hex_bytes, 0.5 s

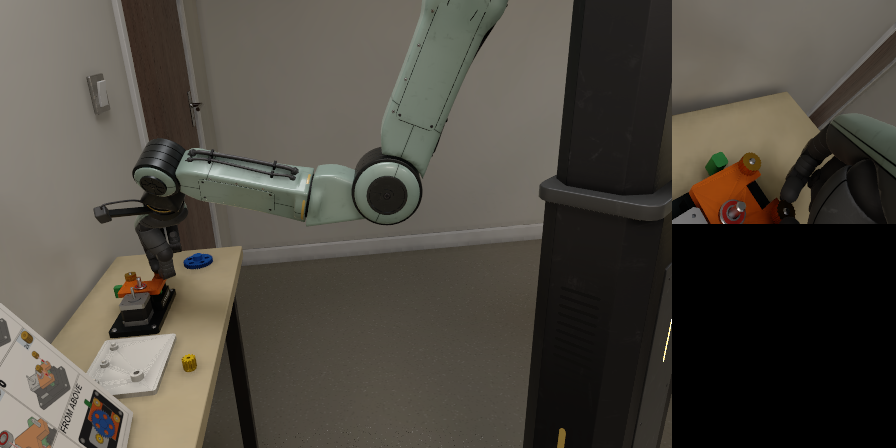R -353 419 858, 0 100 0, -48 0 88, 4, tips 16 40 128, 25 72 130, 8 54 76, -13 52 67. Base. Camera 1313, -2 36 93, 100 6 0

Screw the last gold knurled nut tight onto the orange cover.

8007F08007F07F5A86FFF80F8037FA800800800800800800800800800800800800
